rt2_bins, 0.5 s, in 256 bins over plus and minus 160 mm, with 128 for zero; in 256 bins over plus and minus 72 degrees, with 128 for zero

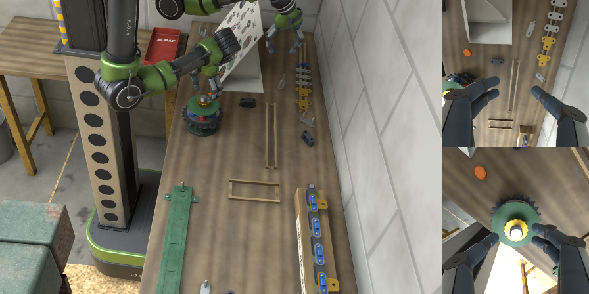R 225 14 969, 0 -1 -100, 79 -61 1, 54, tips 0 -36 145, 12 35 147, -12 34 146. L 463 160 1083, 0 0 -100, 100 6 0, 52, tips 0 35 145, 12 -34 146, -12 -34 146. Base. Camera 341 -1113 1894, -2 69 -72, 99 12 8

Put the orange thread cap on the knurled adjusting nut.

0 137 205 94 129 128 89 146 128 128 128 128 128 128 128 128 128 128 128 128 128 128 128 149 128 128 128 128 128 128 128 128 128 128 128 128
